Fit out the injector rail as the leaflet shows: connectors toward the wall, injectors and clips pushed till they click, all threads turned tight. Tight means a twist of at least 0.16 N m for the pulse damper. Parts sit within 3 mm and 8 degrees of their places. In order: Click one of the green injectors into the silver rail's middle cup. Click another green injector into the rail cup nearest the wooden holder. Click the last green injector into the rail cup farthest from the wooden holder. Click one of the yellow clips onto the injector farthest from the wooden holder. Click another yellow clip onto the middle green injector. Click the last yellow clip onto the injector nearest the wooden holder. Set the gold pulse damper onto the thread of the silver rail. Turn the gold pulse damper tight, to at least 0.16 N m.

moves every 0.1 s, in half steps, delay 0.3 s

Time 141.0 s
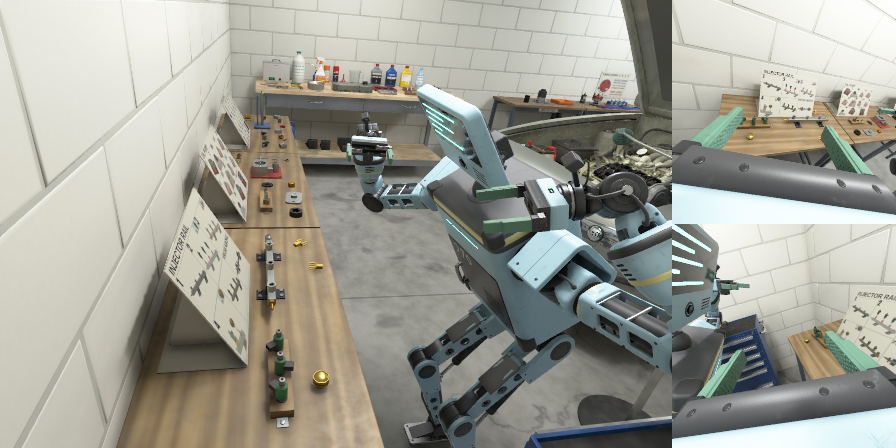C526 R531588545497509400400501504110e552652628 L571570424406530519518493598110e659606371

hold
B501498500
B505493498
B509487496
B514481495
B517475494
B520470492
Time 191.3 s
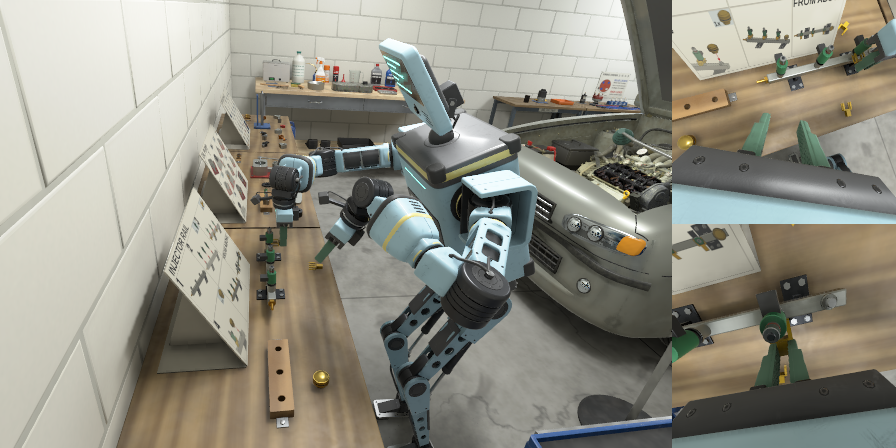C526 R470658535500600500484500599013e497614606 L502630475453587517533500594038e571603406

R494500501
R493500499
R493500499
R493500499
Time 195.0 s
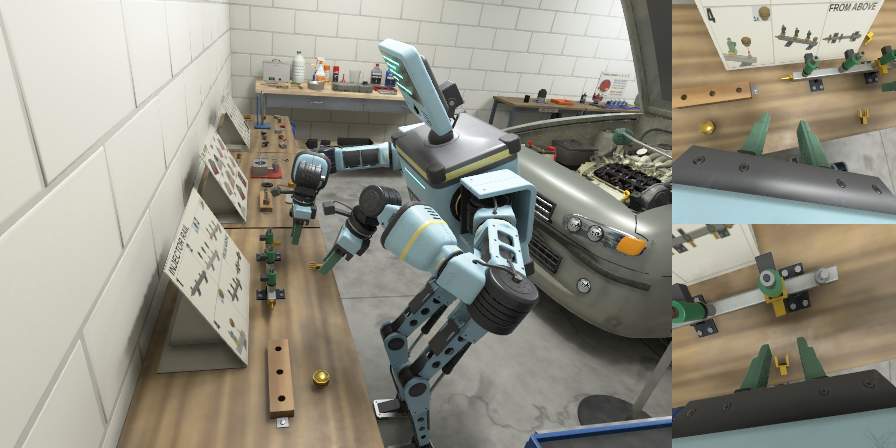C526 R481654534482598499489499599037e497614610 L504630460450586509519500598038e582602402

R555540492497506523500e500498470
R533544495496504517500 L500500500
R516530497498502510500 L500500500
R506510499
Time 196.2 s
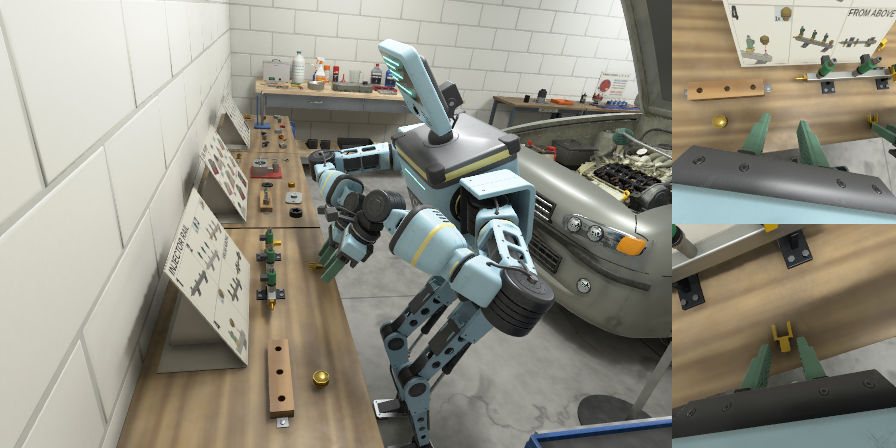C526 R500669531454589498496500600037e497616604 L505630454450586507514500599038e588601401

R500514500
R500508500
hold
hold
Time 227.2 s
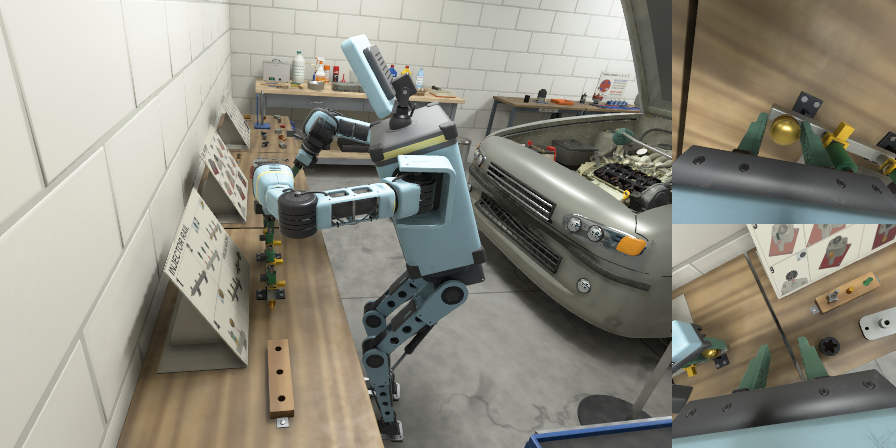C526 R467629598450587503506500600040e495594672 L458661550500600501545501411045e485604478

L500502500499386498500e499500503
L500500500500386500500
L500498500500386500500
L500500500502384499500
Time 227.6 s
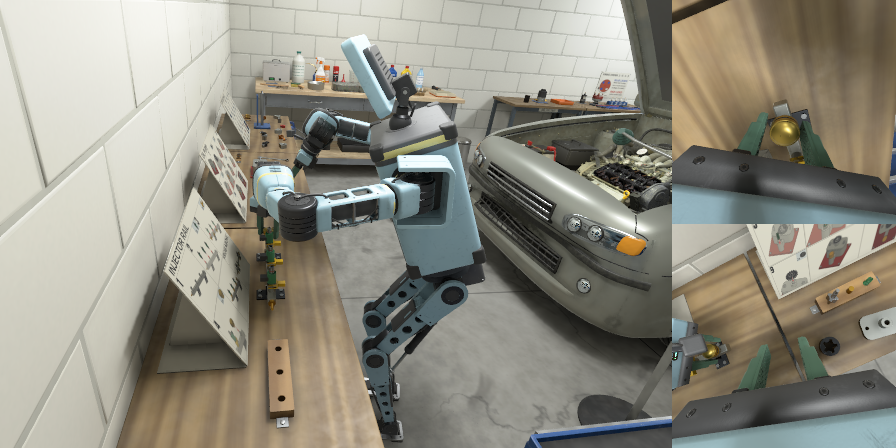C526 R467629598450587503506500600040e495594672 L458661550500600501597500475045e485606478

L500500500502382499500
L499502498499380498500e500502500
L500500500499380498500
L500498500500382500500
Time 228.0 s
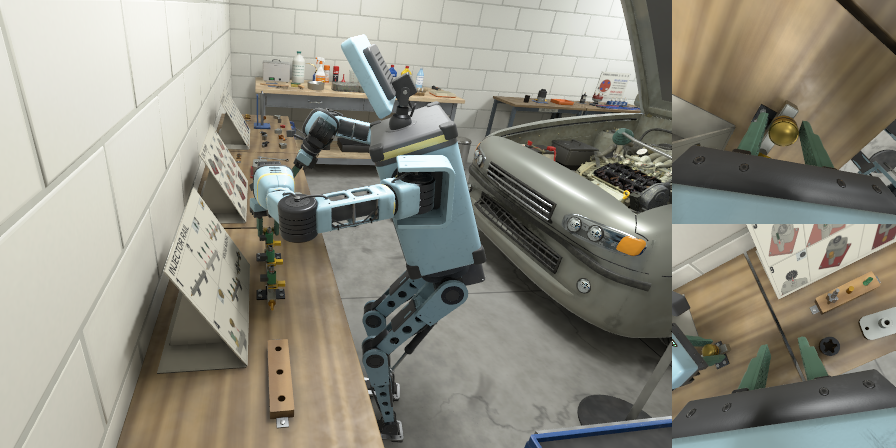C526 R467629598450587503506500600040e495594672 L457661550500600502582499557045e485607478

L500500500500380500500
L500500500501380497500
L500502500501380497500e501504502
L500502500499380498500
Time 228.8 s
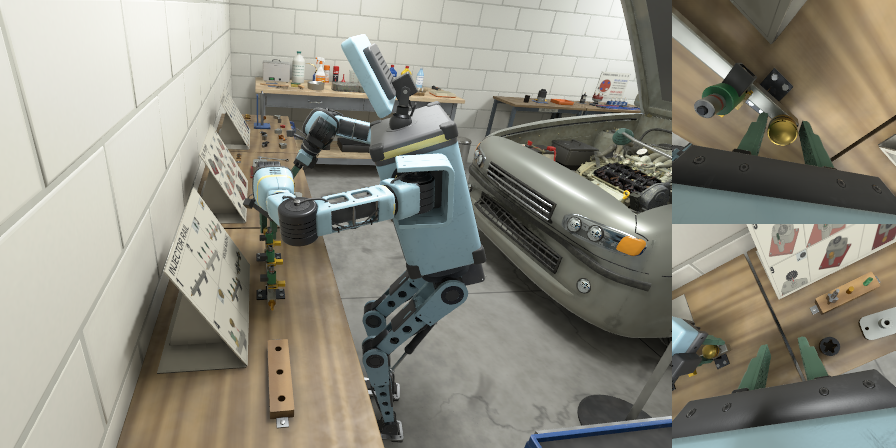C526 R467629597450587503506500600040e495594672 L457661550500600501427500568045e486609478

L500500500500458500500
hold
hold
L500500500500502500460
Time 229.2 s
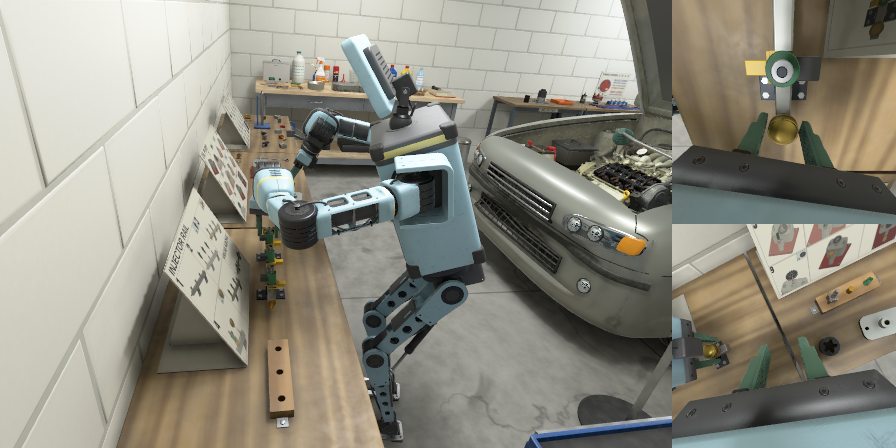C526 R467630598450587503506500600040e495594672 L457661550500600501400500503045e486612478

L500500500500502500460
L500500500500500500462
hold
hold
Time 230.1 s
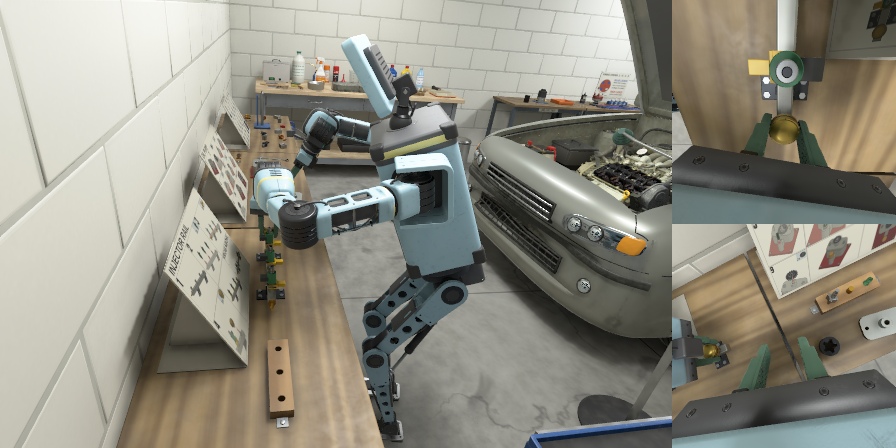C526 R467629598450587503506500600040e495594672 L458661550501600501401500510034e486611478

L496500502501620502500
L496500502501620502500e499486498
L496500502502622504500
L496498502502622504500
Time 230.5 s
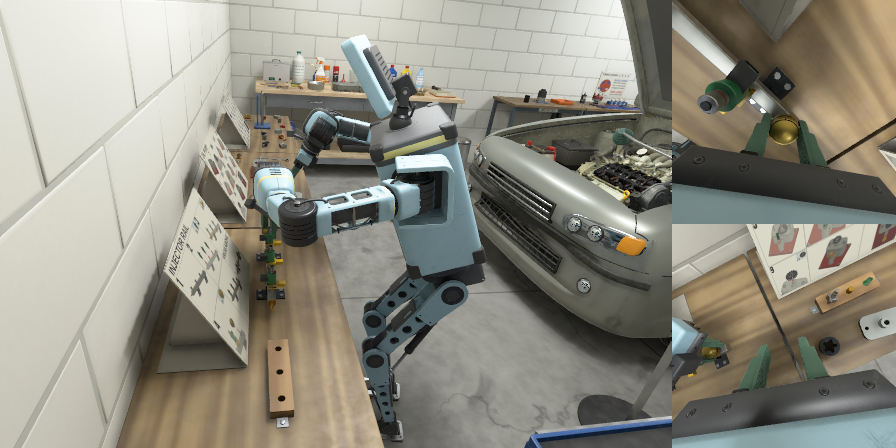C526 R467629598450587503506500600040e495594672 L458661550501600501441500581034e486610478

L494498502503620501500
L495498504503622501500
L495498504503622503500
L495498504503620503500
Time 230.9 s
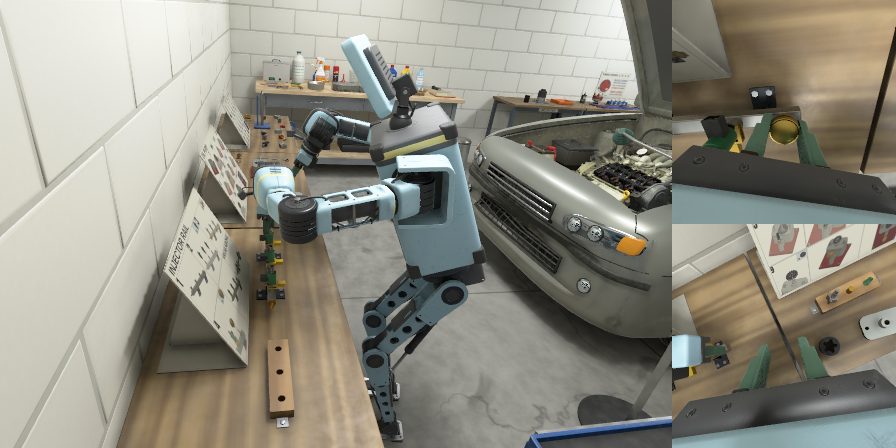C526 R467629597450587503506500600040e495594672 L458661550500600500526500597034e485608478

L497498503503618501500e499488498
L498498505503616501500
L498498505503616501500
L498498505503616501500
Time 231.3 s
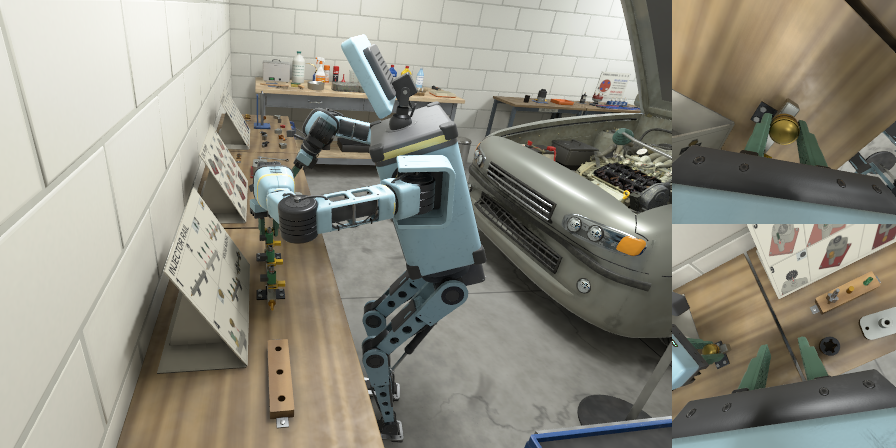C526 R467629597450587503506500600040e495594672 L458661550500600501591500541034e485607478

L498498505501616502500
L500498504501616502500
L500498504503616501500
L500498504503616501500e500490500
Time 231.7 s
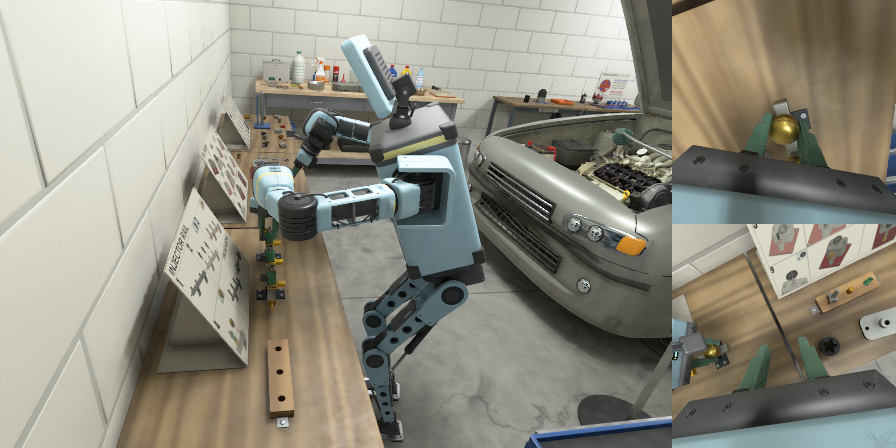C526 R467629597450587503506500600040e495594672 L458661550500600501591500458034e485605477

L500498504503618501500
L500498504503620501500
L499496503503620501500
L501496502503620501500
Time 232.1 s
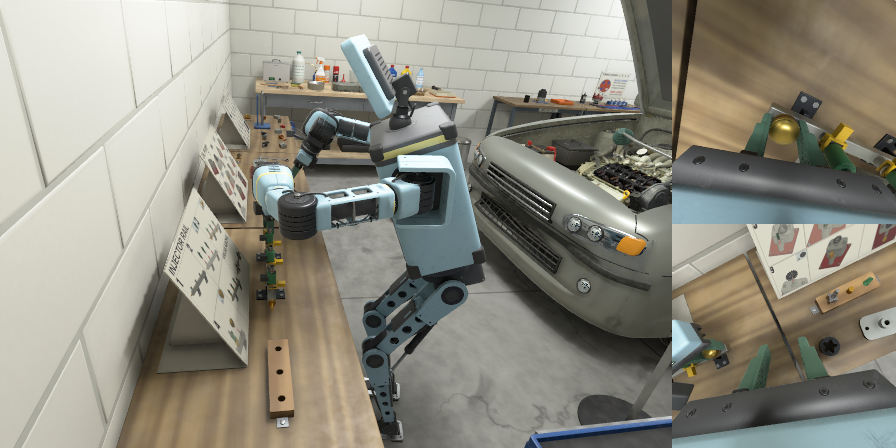C526 R467629597450587503506500600040e495594672 L458661550501600501528500404034e485604478

L501496502503620501500
L501496502503606501500e499490498
L498496501503560501500
hold
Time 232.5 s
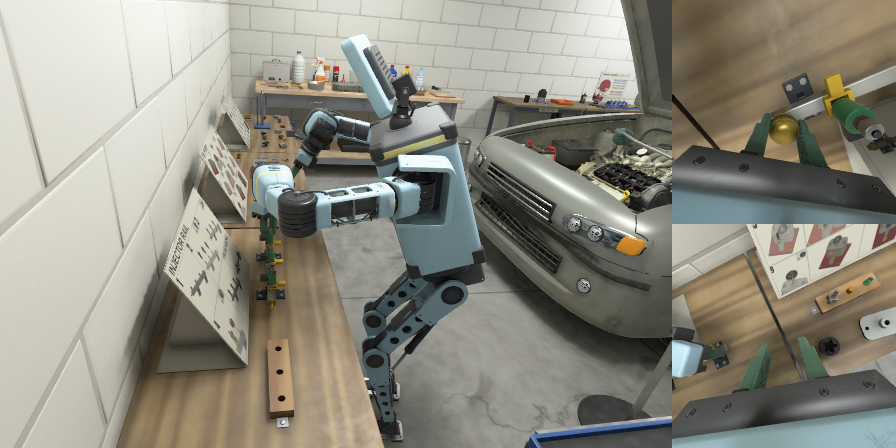C526 R467630598450587503506500600040e495594672 L458662550501600500443501418034e485604478

L498496501
hold
L500496500502500499510
hold
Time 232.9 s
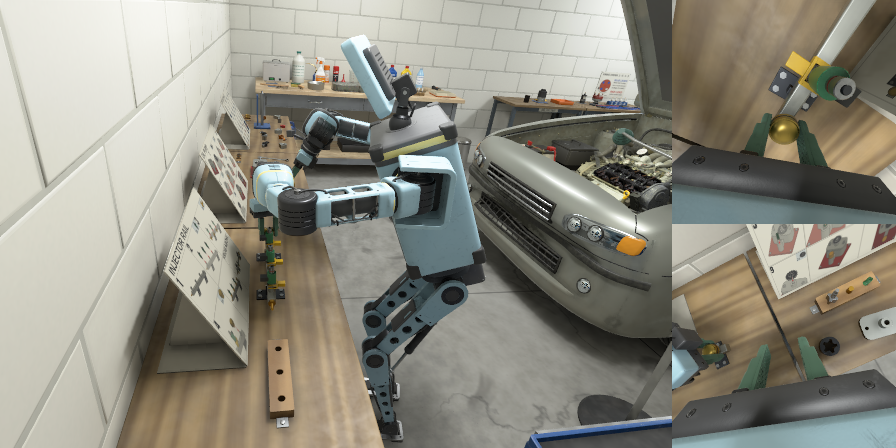C526 R467629598450587503506500600040e495594672 L458662550501600501411501454034e485603478

hold
L500502500500500500500
L500502500500486500500
L500502500500442500500
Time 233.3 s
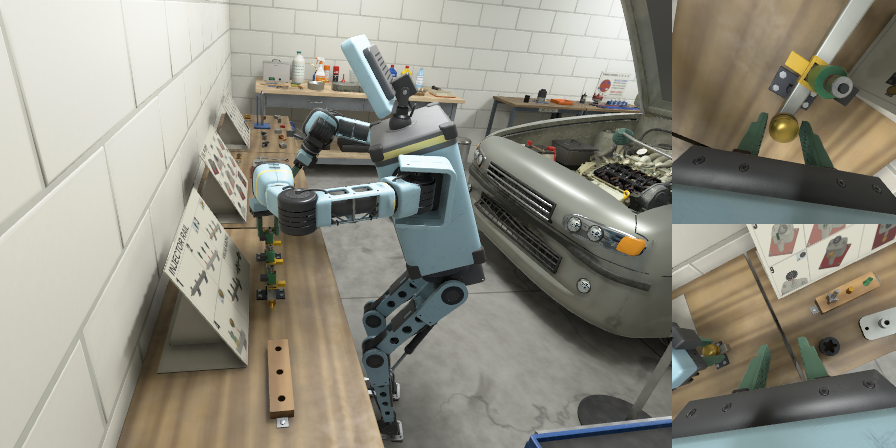C526 R467629598450587503506500600040e495594672 L458661550501600501411501455044e485602478

L500500500500400500500
L500502500499382498500
L500502500501380497500
L500502500502380499500e501502497
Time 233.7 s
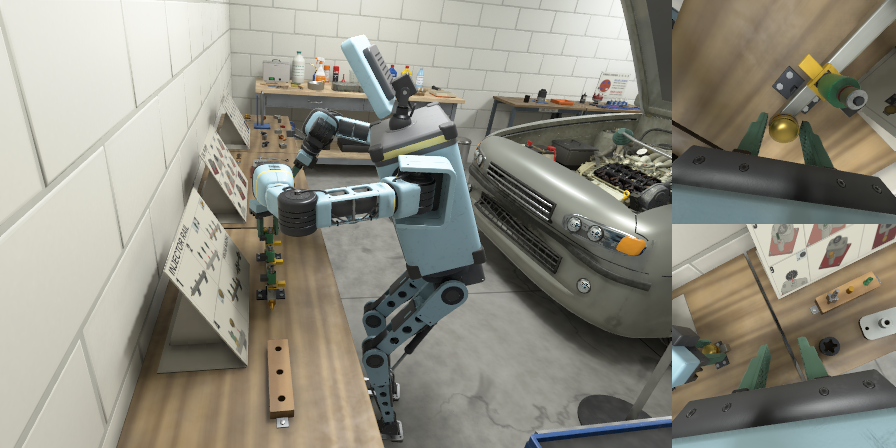C526 R467630598450587503506500600040e495594672 L457661550500600501428501431044e485603478

L500500500500380500500
L500500500499380498500
L500500500499380498500
L500500500500380500500
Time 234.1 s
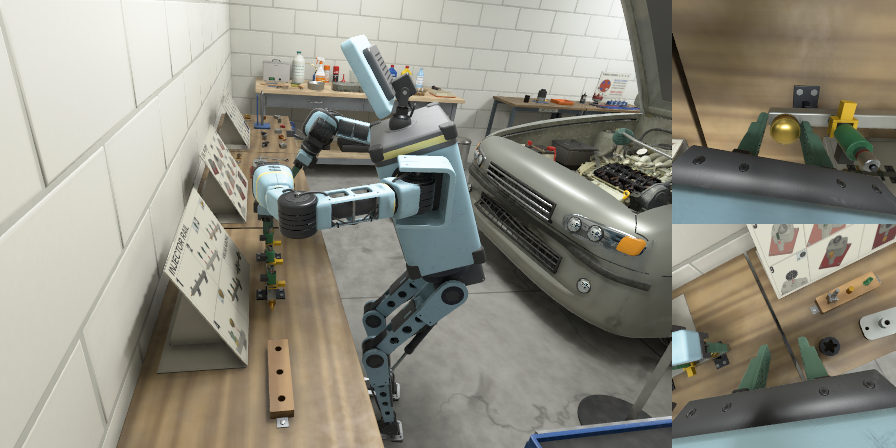C526 R467630598450587503506500600040e495594672 L457662550500600502507502400044e485604477

L500500500502380499500e502504499
L502502499502380499500
L500500500500380500500
L500502500499382498500e500504500
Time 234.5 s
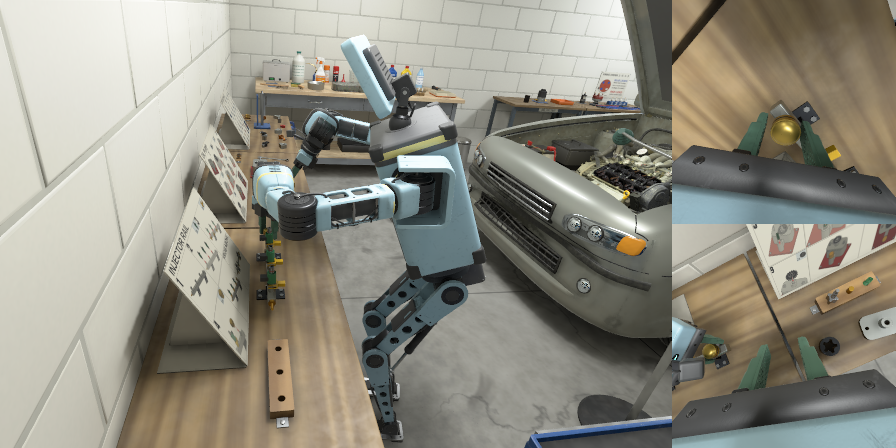C526 R467629598450587503506500600040e495594672 L457661550500600501582501443044e485605478

L498500501501380497500
L500500500500380500500
L500500500500380500500
L502500499499380498500e500502500
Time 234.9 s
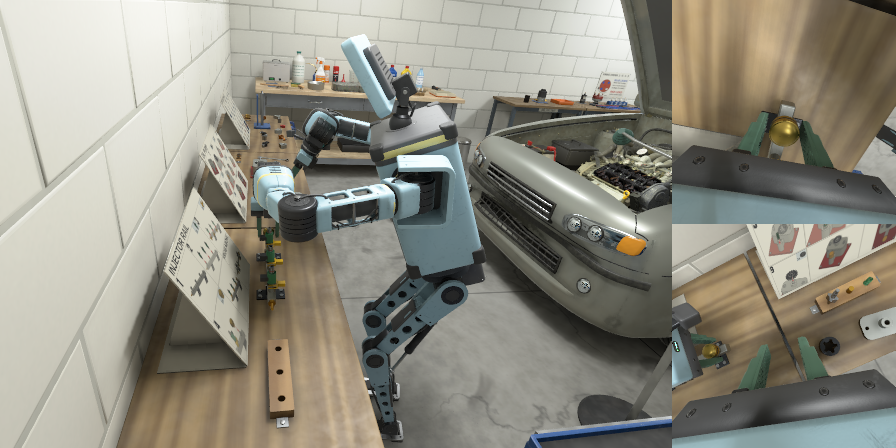C526 R467630598450587503506500600040e495594672 L457662550500600501596500528044e485606478

L500500500501380497500
L500498500500380500500
L500500500500380500500
L500500500499380498500
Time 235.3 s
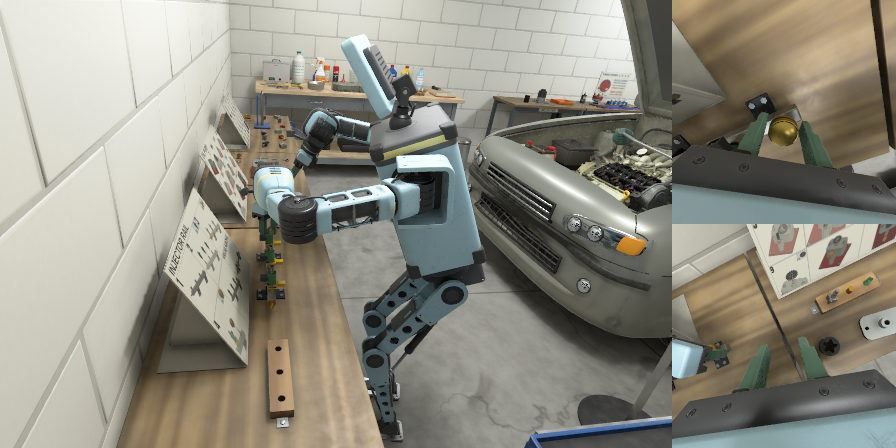C526 R467630598450587503506500600040e495594672 L458662550500600501538499592044e486608478

L500500500499380498500e500502500
L500500500500380500500
L500500500500380500500
L500500500501380497500
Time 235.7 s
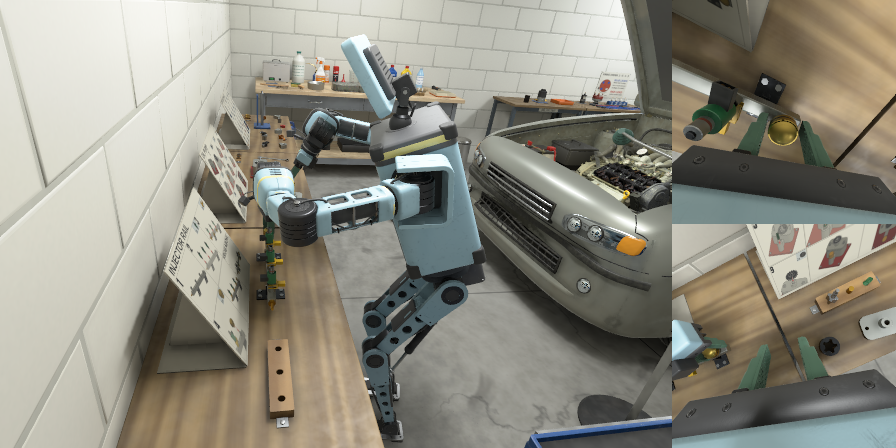C526 R467629598450587503506500600040e495594672 L457662550500600501452499588044e486610478

L500500500501396497500
L500500500500440500500
hold
L501500502
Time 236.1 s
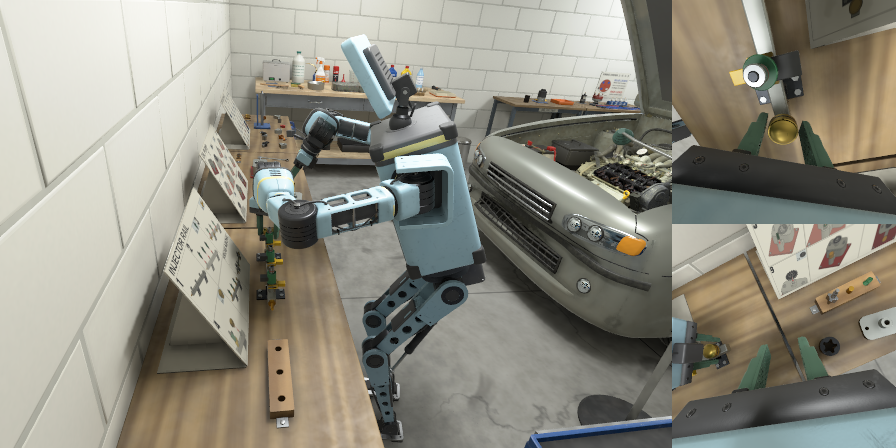C526 R467629598450587503506500600040e495594672 L457661550501600501402500519044e486611478

hold
L500500500500500500460
L500500500500500500460
L500500500500500500461
hold
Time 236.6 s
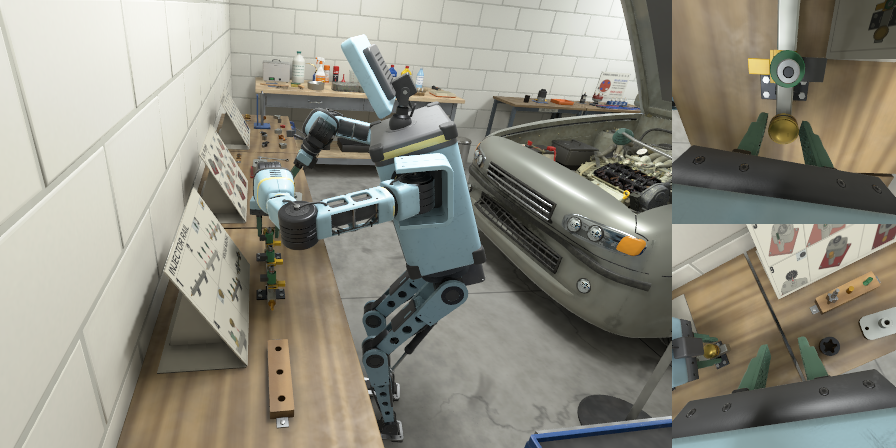C526 R467629598450587503506500600040e495594672 L458662550500600501400500502044e486612478

L498500501500516500500
L497500499500560500500
L497500499501600502500e499486498
L497500499501618502500
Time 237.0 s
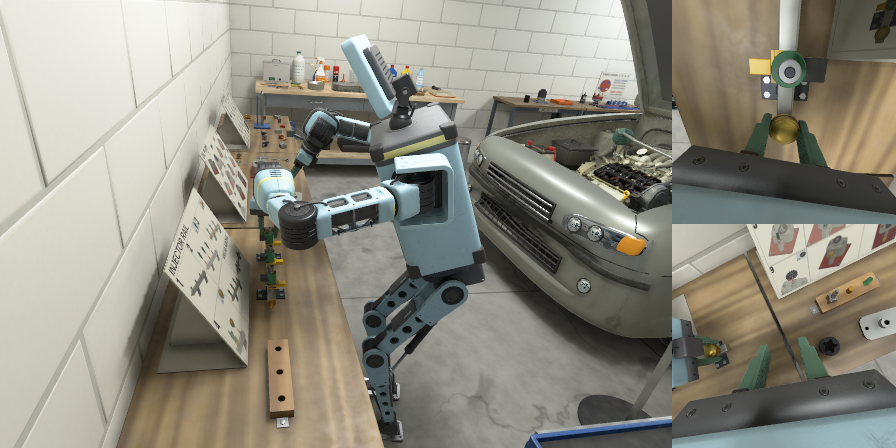C526 R467629598450587503506500600040e495594672 L458662550500600501400500502034e486612478

L497500499501620502500
L496500500501620502500
L496500502501622502500
L496500502502622504500
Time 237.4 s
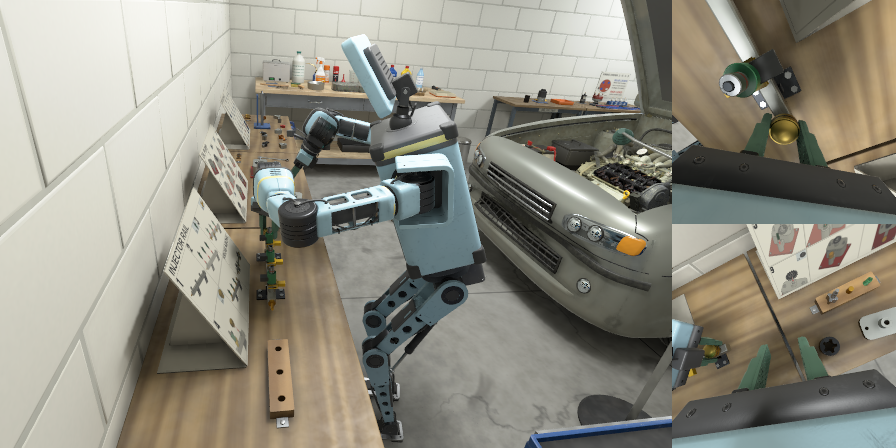C526 R467629598450586503506500600040e495594672 L458662550501600501420500560034e486610478

L494500502502622504500
L494498502502622504500e498486496
L494498502503620503500
L495498504503622503500
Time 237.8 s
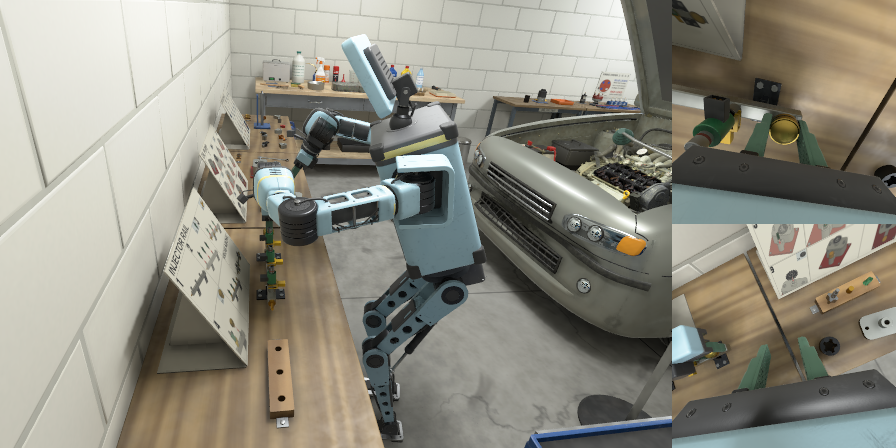C526 R467629597450587503506500600040e495594672 L458662550501600500495500600034e486609478

L495498504503622501500
L495498504503622501500
L496498506503620501500
L498498505503622501500e500490500
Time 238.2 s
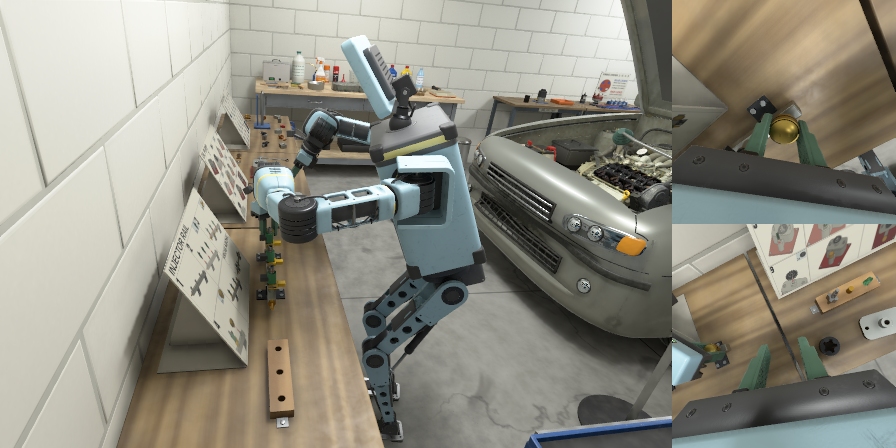C526 R467629597450587503506500600040e495594672 L458662550500600500575499566034e485607478

L498498505503622501500
L498498505503622501500
L498498505503620501500
L500498504503622501500
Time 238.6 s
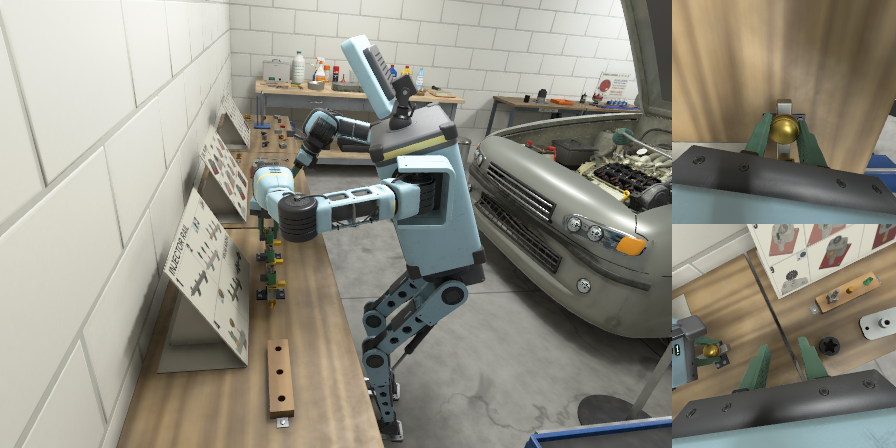C526 R467629597450587503506500600040e495594672 L458662550500600500599500484034e485606478

L500498504503622501500
L500498504503622501500e499490498
L502498504503622501500
L502496504503622501500
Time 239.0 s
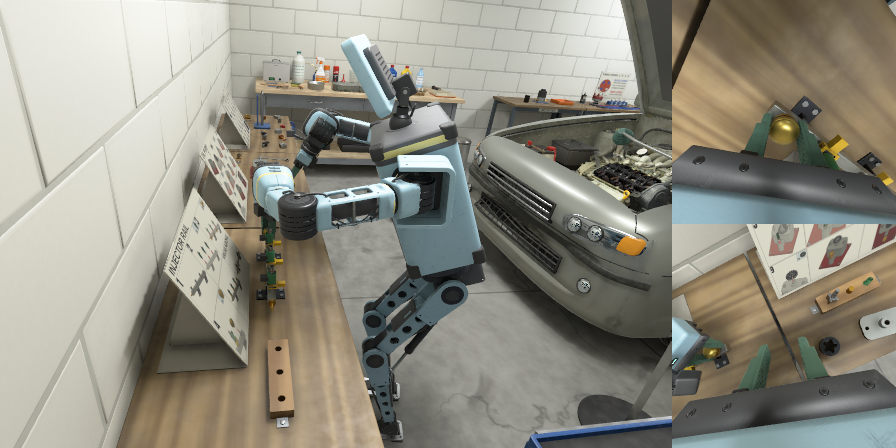C526 R467630597450587503506500600040e495594672 L458662550500600501549500413034e485605478

L501496502503618501500
L501496502503620501500
L501496502503606501500
L500496500502562499500
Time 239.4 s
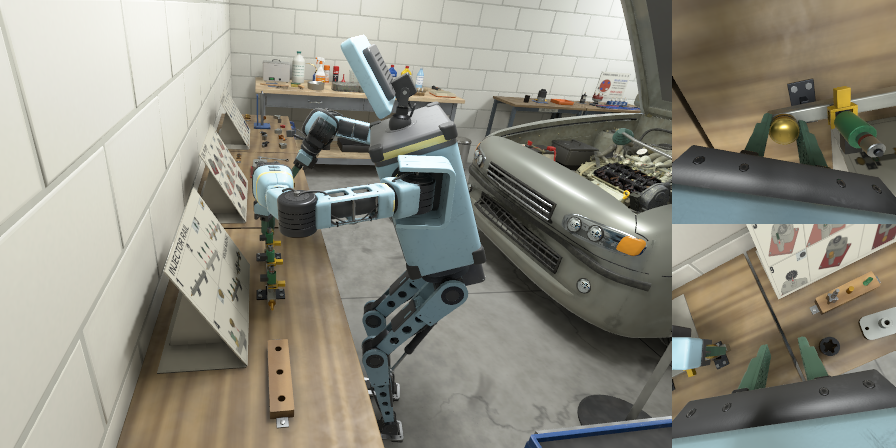C526 R466630598450587503506500600040e495594672 L457662550501600500463501407034e485604478

hold
hold
hold
hold
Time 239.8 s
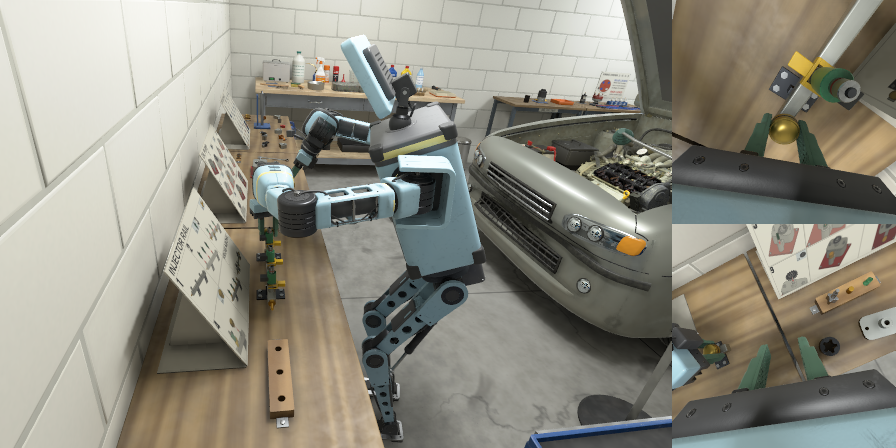C526 R467629598450587503506500600040e495594672 L458662550500600501411501454034e485604478

L500496500500500500511
hold
L500498500
hold
L500502500502486499500
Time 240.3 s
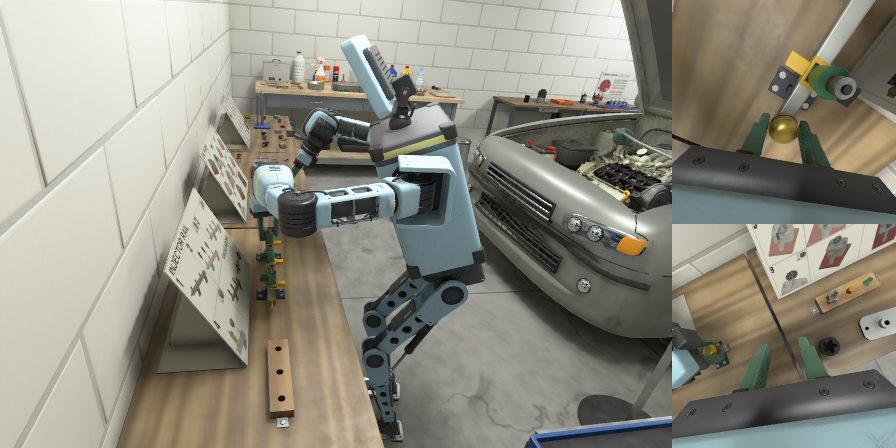C526 R467629598450587503506500600040e495594672 L457661550500600501411500455045e485604478

L500502500502446499500e501496497
L502502499499410498500
L500500500499394498500
L501502502502392499500
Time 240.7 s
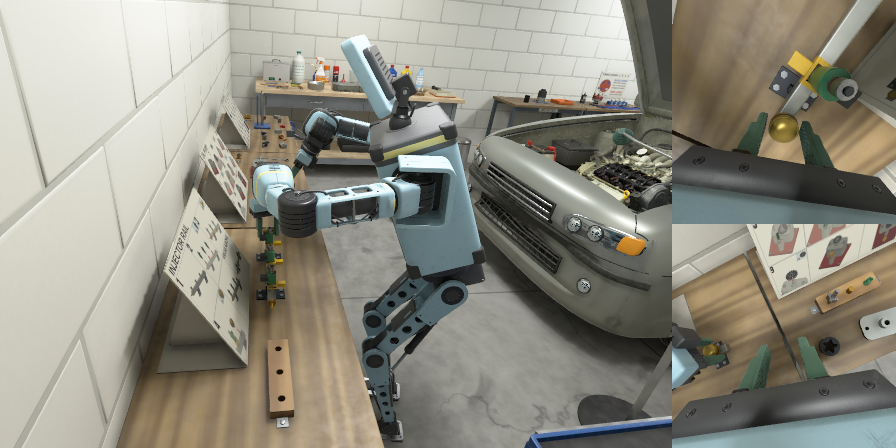C526 R467630598450587503506500600040e495594672 L457662550500600501415501447045e485604478

L500502500500392500500
L500500500499392498500
L500500500500392500500e500498500
L500500500500392500500
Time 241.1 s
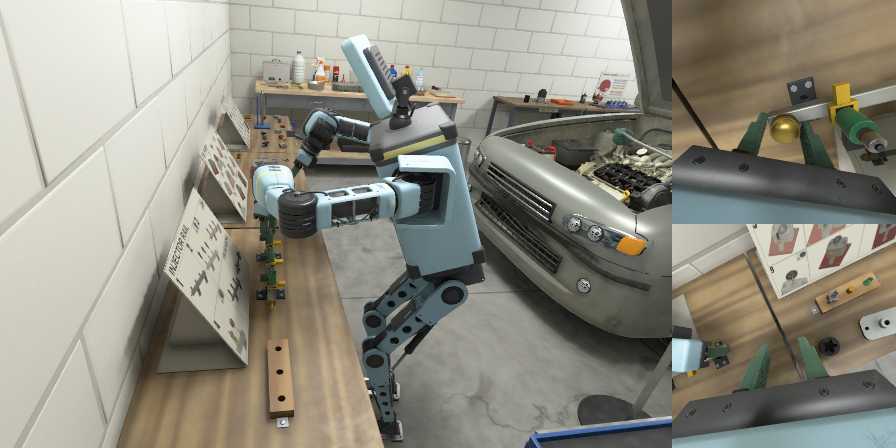C526 R467630598450587503506500600040e495594672 L458662550500600502477502403045e485604478

L500500500502392499500
L500500500502394499500
L500500500499394498500
L500500500499392498500
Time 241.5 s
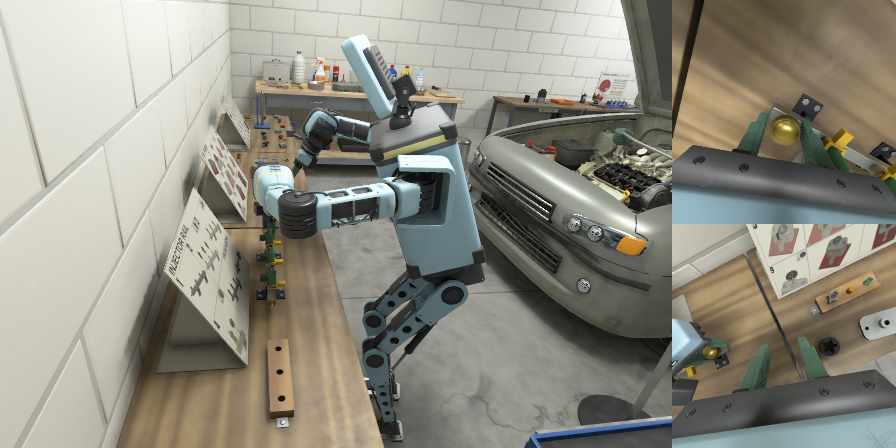C526 R467629598450587503506500600040e495594672 L457662550500600501554501416045e485604478

L500500500500392500500e500500500
L500500500500404500492
L500500500502446499500
L500500500502482499492
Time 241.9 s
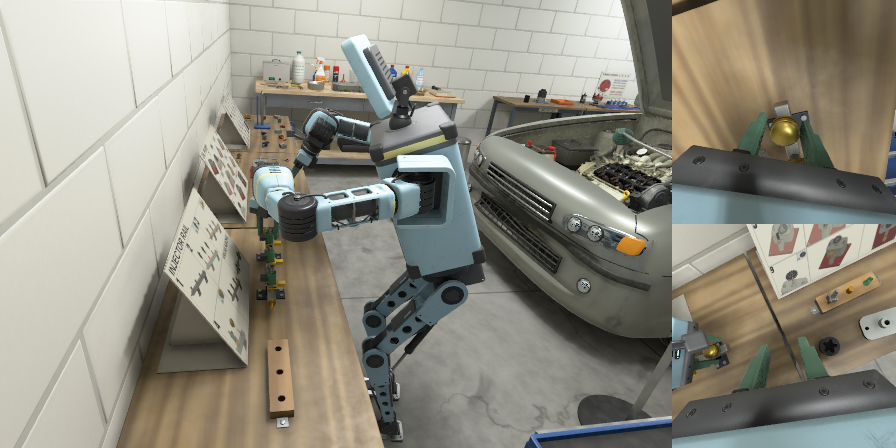C526 R467630598450587503506500600040e495594672 L458662550500600501598500480045e485606478

L500500500500498500492
hold
hold
L497498499500514500492
